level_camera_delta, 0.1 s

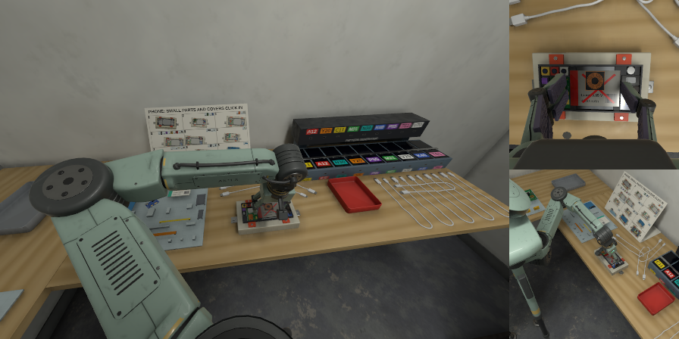R 49 461 392, -10 94 33, 99 5 14, 82. Base. Camera 519, 0 62 79, 100 0 0

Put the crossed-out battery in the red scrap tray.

R501506500 B500500500
